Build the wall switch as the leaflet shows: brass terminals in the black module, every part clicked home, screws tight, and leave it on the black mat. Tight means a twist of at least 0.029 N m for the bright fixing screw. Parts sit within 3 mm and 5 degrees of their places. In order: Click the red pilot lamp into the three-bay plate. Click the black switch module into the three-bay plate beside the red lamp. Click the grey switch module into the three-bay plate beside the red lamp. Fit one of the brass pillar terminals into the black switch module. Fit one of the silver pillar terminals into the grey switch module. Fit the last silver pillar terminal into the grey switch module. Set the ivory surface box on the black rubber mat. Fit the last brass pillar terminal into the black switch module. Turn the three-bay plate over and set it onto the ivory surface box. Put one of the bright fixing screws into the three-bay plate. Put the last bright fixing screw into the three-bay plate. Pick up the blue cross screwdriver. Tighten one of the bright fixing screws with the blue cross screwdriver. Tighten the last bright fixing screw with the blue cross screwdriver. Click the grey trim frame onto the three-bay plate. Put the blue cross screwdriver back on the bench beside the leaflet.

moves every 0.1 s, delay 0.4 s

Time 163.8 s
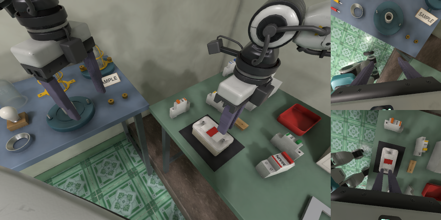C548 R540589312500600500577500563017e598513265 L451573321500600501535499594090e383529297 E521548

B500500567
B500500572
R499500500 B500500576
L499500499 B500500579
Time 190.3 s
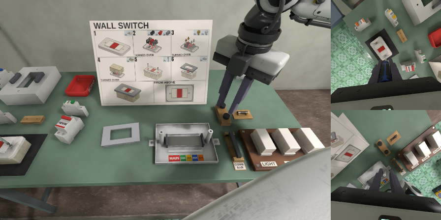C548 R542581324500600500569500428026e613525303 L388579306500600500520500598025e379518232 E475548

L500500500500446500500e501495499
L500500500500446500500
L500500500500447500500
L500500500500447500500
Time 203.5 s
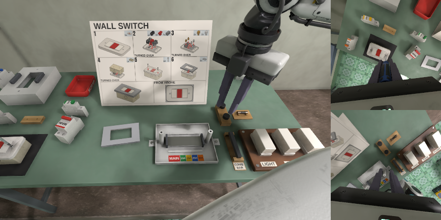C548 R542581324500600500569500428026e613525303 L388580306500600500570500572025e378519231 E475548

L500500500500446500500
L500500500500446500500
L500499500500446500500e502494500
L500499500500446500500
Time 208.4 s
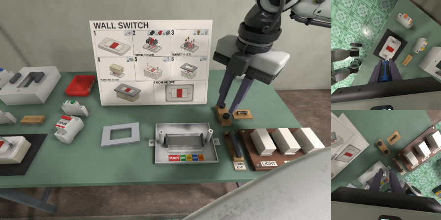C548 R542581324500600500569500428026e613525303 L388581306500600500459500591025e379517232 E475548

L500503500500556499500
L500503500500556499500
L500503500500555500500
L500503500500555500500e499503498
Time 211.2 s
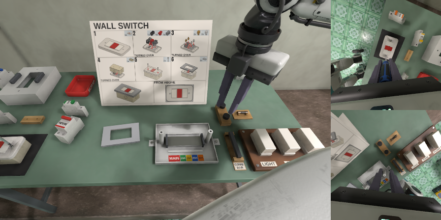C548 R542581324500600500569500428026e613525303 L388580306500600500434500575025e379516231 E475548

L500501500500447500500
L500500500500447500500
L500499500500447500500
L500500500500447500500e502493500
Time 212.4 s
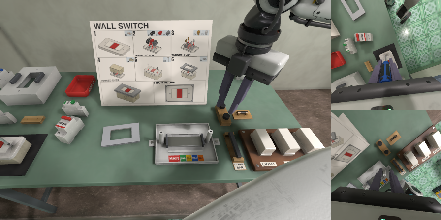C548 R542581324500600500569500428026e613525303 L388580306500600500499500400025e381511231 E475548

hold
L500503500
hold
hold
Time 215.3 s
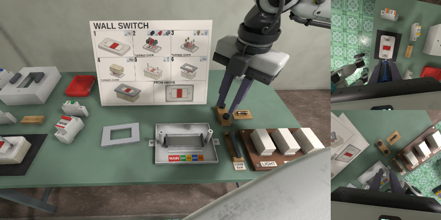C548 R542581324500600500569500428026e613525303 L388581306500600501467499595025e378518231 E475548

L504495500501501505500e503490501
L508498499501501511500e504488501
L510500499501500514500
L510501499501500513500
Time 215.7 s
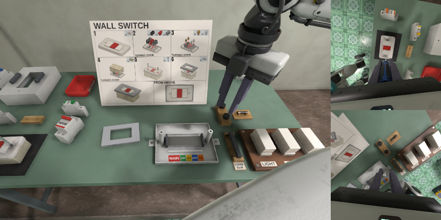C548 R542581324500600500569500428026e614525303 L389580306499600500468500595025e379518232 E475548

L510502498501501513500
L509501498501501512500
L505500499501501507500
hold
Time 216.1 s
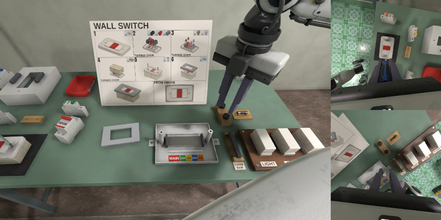C548 R542581324500600500569500428026e613525303 L392580306482598502469493595025e381513233 E475548

L500501500500500500500
hold
hold
hold
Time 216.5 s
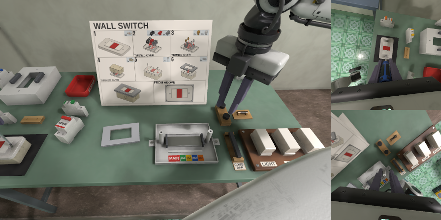C548 R542581324500600500569500428026e613525303 L395581305470595503472488595025e383512235 E475548

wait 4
L499501501
L499503501
L499505501
L500504500
L500503499
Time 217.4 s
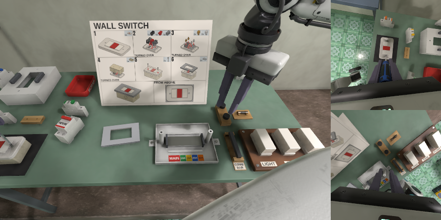C548 R542581324500600500569500428026e613525303 L395581305470595503472488595025e383512235 E475548

L500503499
L500503498
hold
L501503498
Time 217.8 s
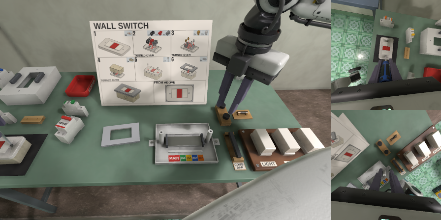C548 R542581324500600500569500428026e613525303 L394582306470595503472488595025e382512236 E475548

hold
L501503497498500499500
hold
hold
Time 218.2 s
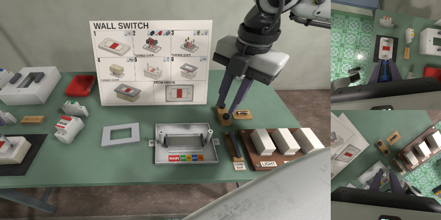C548 R542581324500600500569500428026e613525303 L394582305470595504472487595025e382512235 E475548

L499503499
L498503499
L498503499499501499500
L498503498499507500500
L497503497500513500500
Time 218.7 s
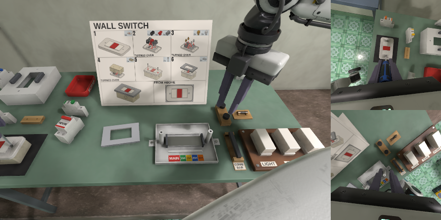C548 R542581324500600500569500428026e613525303 L395582305469595504472487595025e382512235 E475548

L497503496500515500500
L497503496499516500500
L497503496499516500500
L497503496499516499500
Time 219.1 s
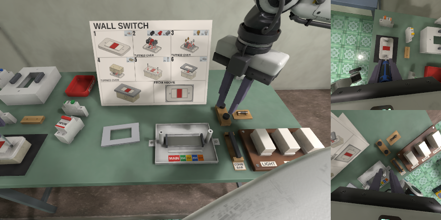C548 R542581324500600500569500428026e613525303 L394582305470595507482488598025e381513233 E475548

L497503496499515500500
L497503496499514500500
L497503497499514500500
L497503497499513500500
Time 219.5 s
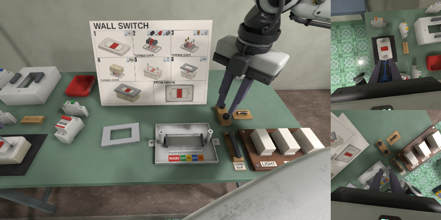C548 R542581324500600500569500428026e613525303 L393582303472595513503488599025e378514227 E475548

L497503497499513500500
L496504497498514500500
L494503499495513497500
L492502502492513494500e501500503
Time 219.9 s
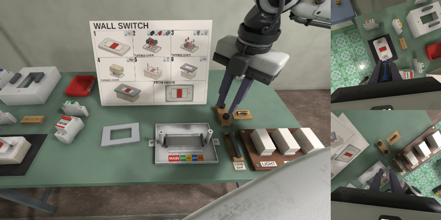C548 R542581324500600500569500428026e613525303 L393582302476595519524487596025e375516222 E475548

L492502505489513492500e504499513
L493502506488513492500e506500520
L494503507488513493500
L495503507488512494500
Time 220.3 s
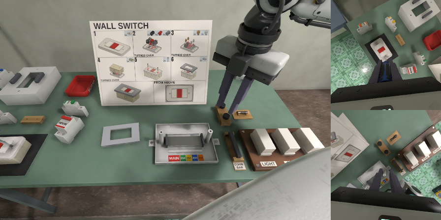C548 R542581324500600500569500428026e613525303 L391582302484597520543489590025e375517219 E475548

L497503504492505496500
L499503501497498499500
hold
hold
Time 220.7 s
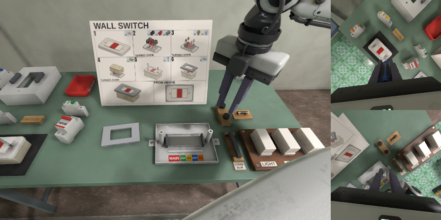C548 R542581324500600500569500428026e613525303 L388581306499600502560499580025e378517230 E475548

L499504499500499500500
hold
hold
hold
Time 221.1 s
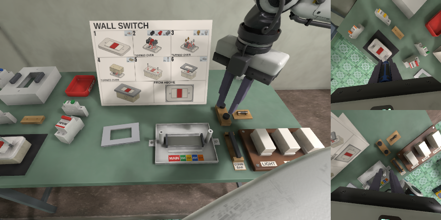C548 R542581324500600500569500428026e613525303 L388581306500600500559500581025e379517231 E475548

L500504499499500500500
hold
hold
L500499500
L500496501499497499500
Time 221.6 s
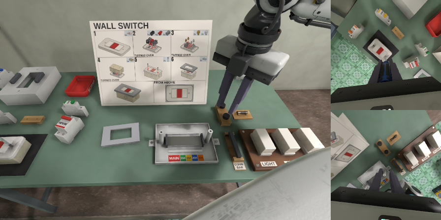C548 R542581324500600500569500428026e613525303 L388581306500600501558499581025e379517231 E475548

L499495502498480498500
L497497502496462497500
L496499502496454496500
L496500501497453495500e501497500
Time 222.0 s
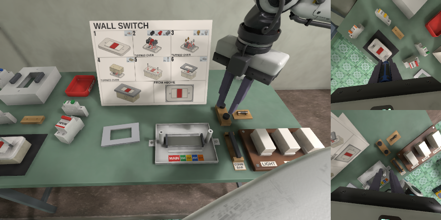C548 R542581324500600500569500428026e613525303 L388581306500600500558500581025e379517232 E475548

L495500498498453495500
L495500497499453495500
L496500496500454494500
L497500494501454494500
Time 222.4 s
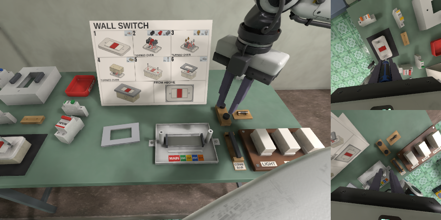C548 R542581324500600500569500428026e613525303 L386580307508600497497503600025e380516234 E475548

L499500493502453495500
L500500492503453495500e490499467
L502501492504453496500e492498466
L504500492504453496500e494499468
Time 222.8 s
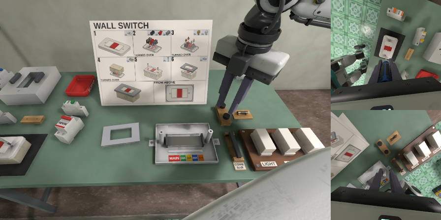C548 R542581324500600500569500428026e613525303 L385580305515599504440506580025e377517226 E475548

L506500492505454497500
L507501494505457498500
L505501496503473498500
L502500499501490499500
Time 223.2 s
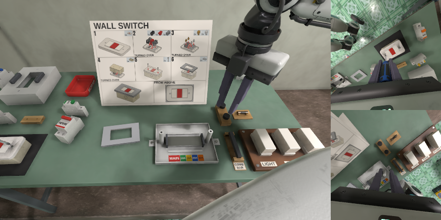C548 R542581324500600500569500428026e613525303 L385580302513597520403509521025e373517212 E475548

L500500500
hold
hold
hold
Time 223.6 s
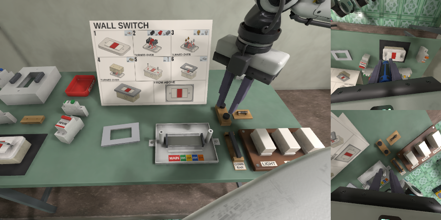C548 R542581324500600500569500428026e613525303 L387580300503595530404512473025e372517205 E475548

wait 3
L501502499
L502504498
L501505498
L500504499
hold
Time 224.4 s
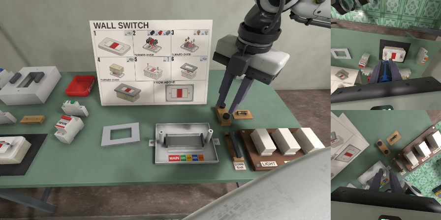C548 R542581324500600500569500428026e613525303 L387580300503595530405512472025e372517205 E475548

L499502499
hold
L498502499
hold
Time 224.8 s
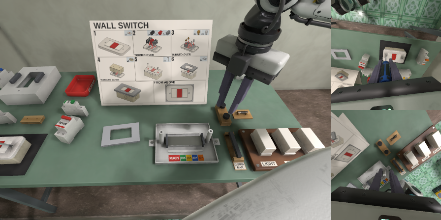C548 R542581324500600500569500428026e613525303 L388582299503595530405512473025e372518205 E475548

L498501499
L497501499
hold
L498501500499500501500
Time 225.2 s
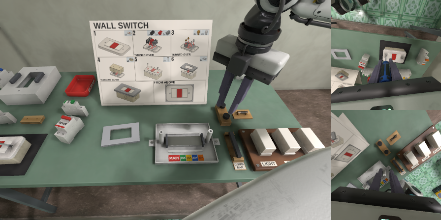C548 R542581324500600500569500428026e613525303 L388582299503595531405512473025e372518204 E475548

L499501501
hold
L500502502500501501500
L498502502500506501500
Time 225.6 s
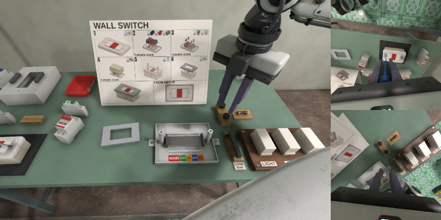C548 R542581324500600500569500428026e613525303 L387582299504595531405513473025e372518204 E475548

L497502502500512500500
L496502502500516500500
L497502503500517501500
L497502503500516501500
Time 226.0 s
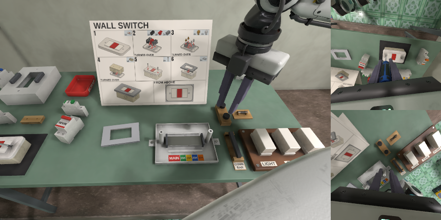C548 R542581324500600500569500428026e613525303 L387582299504595530404512475025e372518205 E475548

L497501503501516500500
L497501503501515500500e501498505
L497501503501514501500
L498500503501514501500
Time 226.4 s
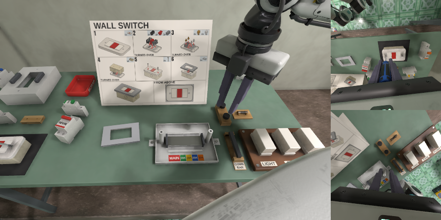C548 R542581324500600500569500428026e613525303 L386582300511596527401512498025e372519207 E475548

L498501503501514500500
L497501503501514500500
L498501503500514501500
L501500505496513505500
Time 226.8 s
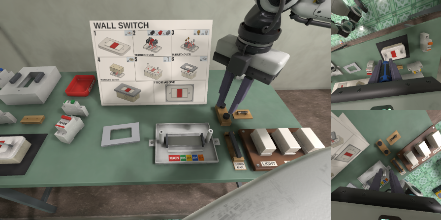C548 R542581324500600500569500428026e613525303 L384582300517595524403512520025e372519209 E475548

L504499506493512508500
L506499507492513510500
L507500507493514511500
L508501506493513512500
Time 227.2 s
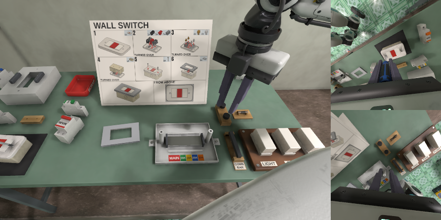C548 R542581324500600500569500428026e613525303 L384582302520596518410511541025e373519215 E475548

L508501505494512511500
L505502503496505507500
L502502501499498502500
L500502500500497500500
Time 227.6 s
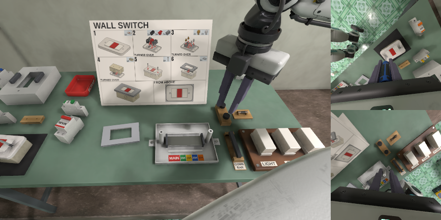C548 R542581324500600500569500428026e613524303 L386581305508600505417504556025e378514228 E475548

hold
hold
hold
hold
